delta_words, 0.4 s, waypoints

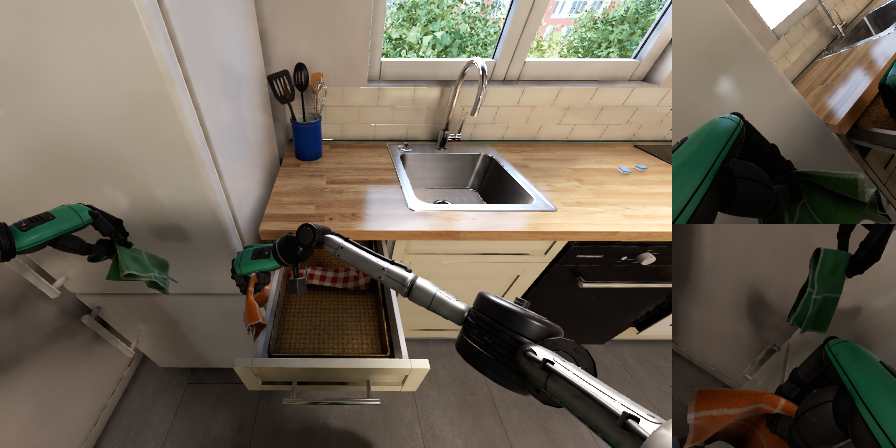R -203 492 337, -33 94 0, -94 -33 -2, 0, tips 15 32 124, 20 47 124, 4 46 125, -13 47 122, -27 49 109. L -411 349 340, 21 90 38, -45 43 -78, 0, tips 15 -36 126, 21 -50 126, 3 -50 126, -12 -47 122, -28 -49 110. Base. Head 0 39. Camera 648, 0 66 75, 100 0 0

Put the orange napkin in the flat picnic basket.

R right 133 down 78 away 1 tipleft 13t502521492i500488494m501494497r500500500l500501500 L right 0t503471488i498515493m501508496r500500500l500500500 B500500500 E501500
